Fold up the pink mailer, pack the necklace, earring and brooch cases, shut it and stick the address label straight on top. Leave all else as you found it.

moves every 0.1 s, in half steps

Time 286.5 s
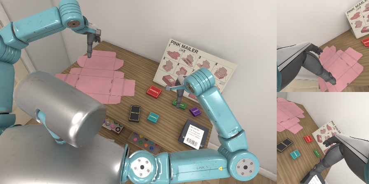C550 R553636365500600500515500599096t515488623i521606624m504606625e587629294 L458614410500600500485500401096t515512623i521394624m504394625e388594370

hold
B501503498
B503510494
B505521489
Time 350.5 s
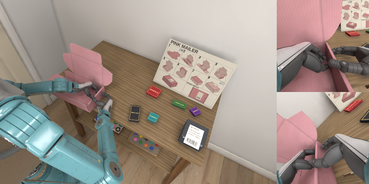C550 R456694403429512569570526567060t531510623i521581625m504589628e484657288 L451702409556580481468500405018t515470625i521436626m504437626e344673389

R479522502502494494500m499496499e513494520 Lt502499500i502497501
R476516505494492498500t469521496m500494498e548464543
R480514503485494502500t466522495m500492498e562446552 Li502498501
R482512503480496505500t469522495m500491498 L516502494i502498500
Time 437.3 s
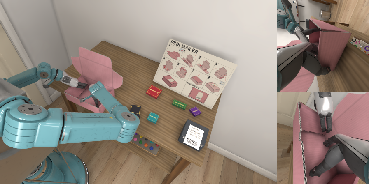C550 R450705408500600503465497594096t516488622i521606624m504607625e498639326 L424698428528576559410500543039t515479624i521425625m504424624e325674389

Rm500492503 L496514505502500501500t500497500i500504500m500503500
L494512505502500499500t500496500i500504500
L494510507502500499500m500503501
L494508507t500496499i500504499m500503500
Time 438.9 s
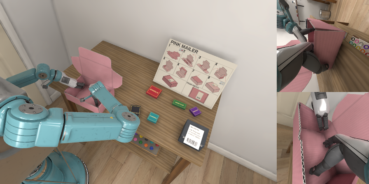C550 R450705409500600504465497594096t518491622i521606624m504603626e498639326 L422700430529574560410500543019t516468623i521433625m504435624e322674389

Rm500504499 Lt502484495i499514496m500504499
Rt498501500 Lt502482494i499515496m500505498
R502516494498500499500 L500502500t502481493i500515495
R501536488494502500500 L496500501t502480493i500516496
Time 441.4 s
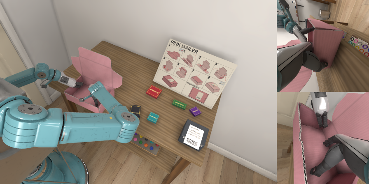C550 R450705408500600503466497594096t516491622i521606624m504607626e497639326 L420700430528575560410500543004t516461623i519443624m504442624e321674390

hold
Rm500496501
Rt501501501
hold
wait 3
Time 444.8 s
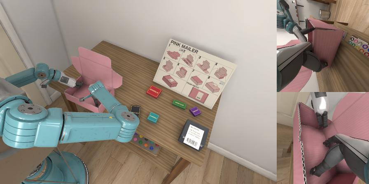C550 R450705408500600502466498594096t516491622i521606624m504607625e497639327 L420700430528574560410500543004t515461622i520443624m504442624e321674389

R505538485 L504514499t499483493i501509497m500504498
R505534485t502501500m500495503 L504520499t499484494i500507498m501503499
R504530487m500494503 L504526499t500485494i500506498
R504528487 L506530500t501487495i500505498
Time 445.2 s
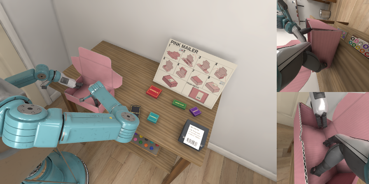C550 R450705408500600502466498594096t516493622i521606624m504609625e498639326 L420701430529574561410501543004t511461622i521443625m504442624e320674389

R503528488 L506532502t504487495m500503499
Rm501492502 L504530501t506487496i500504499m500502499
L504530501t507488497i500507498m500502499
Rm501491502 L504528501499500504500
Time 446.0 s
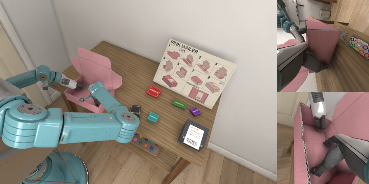C550 R450705408500600502466498594096t516493622i521606624m504608625e498639326 L421703430529575560409501542005t511464623i520445624m504443624e321674389

hold
Rt503499500
Rm501488502
hold
hold
Rm501487502
hold
hold
Rm501487503
hold
hold
hold
hold
Rm501490502
hold
hold
hold
hold
hold
Rm502491502
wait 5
Rm501491502
hold
Rm501492501
hold
hold
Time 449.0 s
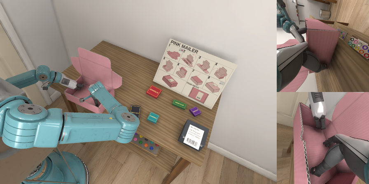C550 R450705408500600502467498594096t516493622i521606624m504606625e498639326 L421703430529575560409501542005t511464623i520445624m504443624e321674389

hold
hold
Rm500492502
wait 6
Rm501493502
hold
hold
hold
hold
hold
Rm501493503
hold
hold
Rm501493502 Lt506487496
hold
hold
hold
Rm501493501
Rm501494501
hold
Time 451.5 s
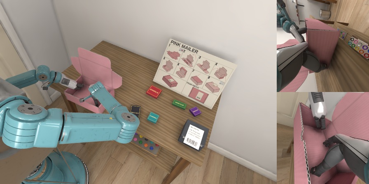C550 R450705408500600503466498594096t516493622i521606624m504606625e498639326 L421703430529575560409501542005t511464623i520445624m504443624e321674389

hold
hold
hold
hold
Rm501494501
hold
hold
hold
hold
hold
hold
hold
hold
hold
hold
hold
Rm500494502
hold
hold
hold
hold
Rm501494502
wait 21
Rm501495502
hold
hold
hold
hold
hold
hold
hold
hold
hold
hold
hold
L503502503500500500500
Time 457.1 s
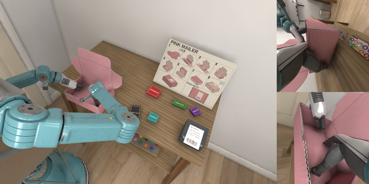C550 R450705408500600503466498594096t516493622i521606624m504606625e498639326 L421703430529575560409501542005t511464623i520445624m504443624e321674389

Rm501495501
hold
hold
Lt504488496
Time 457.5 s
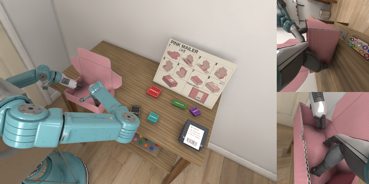C550 R450705408500600502466498594096t517493622i521606624m505606625e498639326 L421703430529575560409501542005t512464623i521444624m504443624e321674389

hold
L502502501500500500500
Rm500495502
Lt504487496i500507498m500503499
hold
L502502501
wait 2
Rm500496502
Lt502491497i500505498m500502499
Lt501497500i500501500m500501500
Lt500501500i500499500m500499500
Rm500496501 Lt500501500i500498500m500498500
L501502502t500502500i500498500m500497500
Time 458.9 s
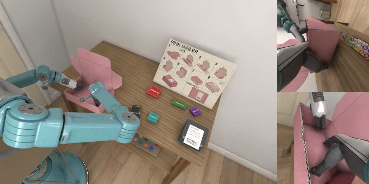C550 R450705408500600503466498594096t517493622i521606624m504606625e498639326 L421703430529575559409501542009t511466624i521443625m504442624e320674389

Lt500502500i500497500m500497500
Lt501506500i500493500m500493500
Lt502508500i500491500m500492500
Lt503507500i500492501m500493501
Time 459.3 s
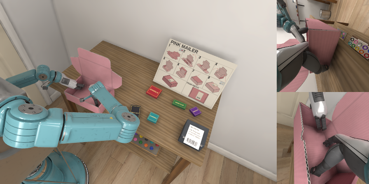C550 R450705408500600502466498594096t517493622i521606624m504606625e498639326 L421703430529575559409501542022t513472624i521435625m504435624e320674389

hold
Li500497501m500498501
Rm499496502
hold
L499506502502500501500t501501501
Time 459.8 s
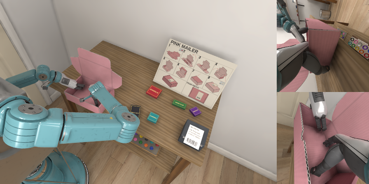C550 R450705408500600502466498594096t516493622i521606624m504606625e498639326 L421703430529575560409501542028t514475624i521431626m504432625e320674389

R503526490 L499506502502502501500
R509514492499502498500m500497502 L499494504501502502500
R514502496504502495500 L499476504497502503500
R517492499509502492500 L498446499488500505500
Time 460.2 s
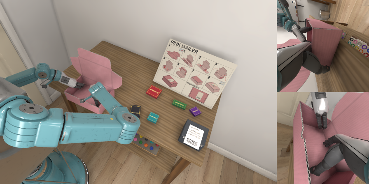C550 R451705407502600505467496594096t519493622i521606624m504604627e498639325 L420700431528576558410500543029t515476625i521431626m504432625e320674390

R517482507510500493500t500499500m500498500 L498422493481500509500
R517484522t498497501m500501499 L498408493478500512500
R519494535t497496501m500503498 L498416493478500510500
R518500539t497496501 L497450495486500506500
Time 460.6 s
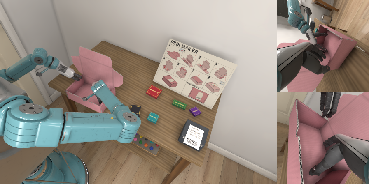C550 R455702413504600508466494594096t517489623i521606624m504605626e498638325 L420683429522586546410500543029t515476625i521431626m504432625e326670399

R518500539t498498500 L499484498
R518500539
R515492534m500501500
R505458510495500503500
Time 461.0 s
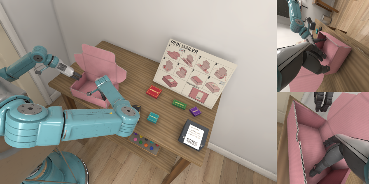C550 R459701420504600508466494594096t516487623i521606624m504606625e497637331 L419682428521586545410500543029t515476625i521431626m504432625e327669401

R494422486490500505500
R487404473488502507500e524448497
R487414473488502505500e520452497 L500500500
R492450483491500504500
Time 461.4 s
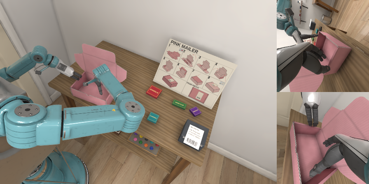C550 R456683415501600500467500594096t516487623i521606624m504606625e501627330 L419682428521586545410500543029t515476625i521431626m504432625e327669401

hold
R500500500
hold
hold
hold
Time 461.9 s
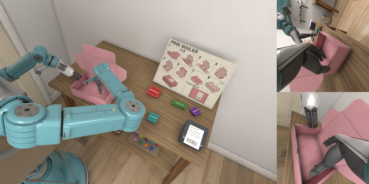C550 R456682414500600499467501594096t515488623i521606624m504606625e502626330 L419682428521586545410500543029t515476625i521431626m504432625e328669401

hold
L499500498
hold
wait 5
B500499500
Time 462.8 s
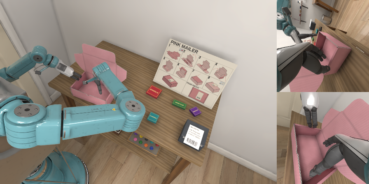C550 R456682414500600499467501594096t515488623i521606624m504606625e502626330 L419682428521586545410500543029t515476625i521431626m504432625e327669400

B500490500
B500476499
B500461499
L505500497499500502500 B500453499
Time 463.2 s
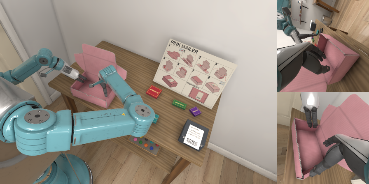C550 R467682409500600499467501594096t515488623i521606624m504606625e510626326 L430682422522586545410500543029t515476625i521431626m504432625e336669396

L502500499 B500454499
B500464499
B500480499
hold
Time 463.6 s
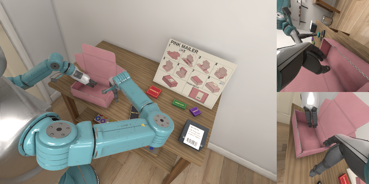C550 R480682402499600499467501594096t515488623i521606624m504606625e524626318 L443682416521587545410499543029t515476625i521431626m504432625e350669389

hold
hold
hold
hold
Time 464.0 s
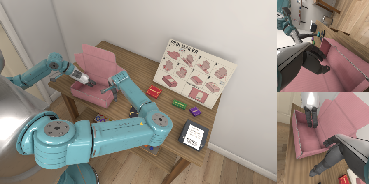C550 R479682402500600499467501594096t515488623i521606624m504606625e524626318 L442682416521587545410500543029t515476625i521431626m504432625e350669389

hold
hold
hold
hold
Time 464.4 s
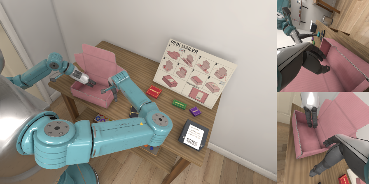C550 R479682402500600499467501594096t515488623i521606624m504606625e524626318 L442682416521587545410500543029t515476625i521431626m504432625e350669389

hold
hold
R510498495500484500500t500509501i500492501m500495500 L489478509490490493500t500503500i500496500m500496500
R520496487500468500500t500510501i500491501 L480456517482480484500t500507500i500493500m500492500
R527496485500462500500m500495500 L475446522477476481500
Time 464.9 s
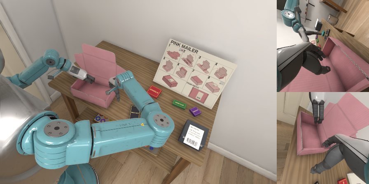C550 R481682401500600499454501589089t516496624i521598625m504602625e525625317 L439676418524589539407510534038t515479625i521427626m504427625e349669389

R525496485500460500500i500497500m500495500 L475448522477476481500
R525494486500460500500m500495500 L475448522477476481500
R525494486500460500500 L475448522477476481500
R525496485502460501500 L475448522477476481500
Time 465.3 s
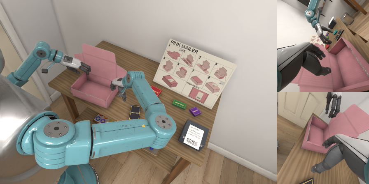C550 R487680398500600499430501572084t516498624i521596625m504597625e526623315 L434665423531591528405528514043t515482625i521424626m504424625e346669389

R525498485502460501500m500499500 L475448520477476481500e504504495
R525496485500460500500 L475448520476476483500e506504495
R525496486500460500500 L475448520478476483500e505500497
R525494486500460500500 L475448522478476481500e504500499
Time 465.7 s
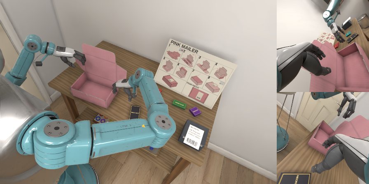C550 R492680394500600500413500549084t516497624i521596625m504597625e525624316 L429653427539590519409541492043t515482625i521424626m504424625e347669388

R525496485500460500500 L475450522477478481500e508500500
R525496485501462498500 L481454522477478481500
R527496485501462498500 L487456523477476481500
R532502482500464500500 L495458526477476481500
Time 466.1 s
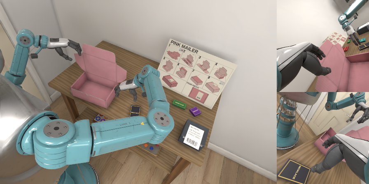C550 R498679391500600500402500522084t516497624i521596625m504597625e524623319 L426644431550586511419550469043t515482625i521424626m504424625e349669388

R540512476500470500500 L501462525478476483500e514494510
R558530467498482499500 L511468528478476483500e506492514
R568540461 L517470528477476481500e514494510
R548530472501498498500 L521472529477476481500e514494510
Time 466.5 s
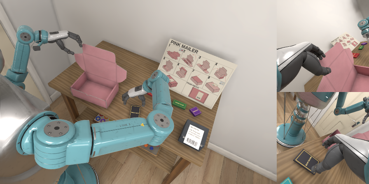C550 R510685384500600500401500511084t516497624i521596625m504597625e524625318 L429636437559580506434553447043t515482625i521424626m504424625e352668391

R518512489 L525474530477476481500e514492510
L525474530478476481500e508490515
L523474530478476481500e503488518
L523474528478476481500e508488517
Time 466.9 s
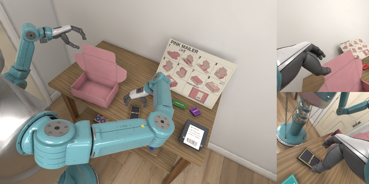C550 R510685384500600500401500511084t516497624i521596625m504597625e525625317 L434630443569572504452550428043t515482625i521424626m504424625e354665394

L524476526478476481500e513490512
L516486517487484488500e510494507
hold
hold
hold
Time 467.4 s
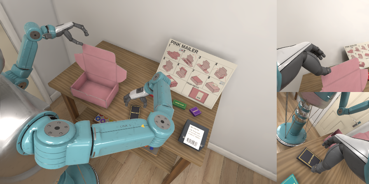C550 R510685384500600500401500511084t516497624i521596625m504597625e525625317 L437628446573568505462547420043t515482625i521424626m504424625e356664396

hold
R502536501m500499500
R501570502
R499578502 L500500500498500499500
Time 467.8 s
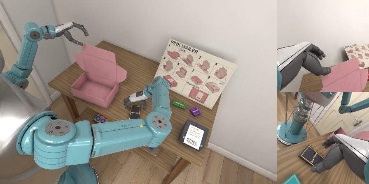C550 R511695384500600500401500511084t516497624i521596625m504596625e523628318 L437628446573568505462547420043t515482625i521424626m504424625e356664396

R502566501500500500500t500505501i500497500m500497500
R502552501t500511501i500491500m500492500e488516513
R500538500t500514500i500488500m500488500
R500518500i500488500m500488500
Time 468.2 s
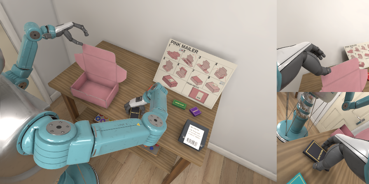C550 R511705384500600500401500511063t516508625i521586625m504587625e520633321 L437628446574568505462547420043t515482625i521424626m504424625e356664396

R500508500t499510500i500488500m500488500
Rt500502500i500497500m500499500
R500500500t500508500i500496500m500500499
Rt501515498i500493499m500499499
Rt501516498i500492499m500496499
Rt501516498i500489499m500493499
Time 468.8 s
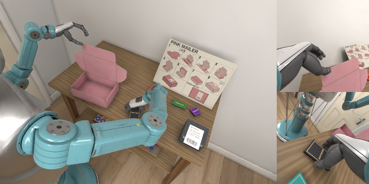C550 R511705384500600500401500511055t516513624i521583625m504583625e520633321 L437628446574568505462547420043t515482625i521424626m504424625e356664396

Rt501515498i500487499
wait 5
R498500501
hold
hold
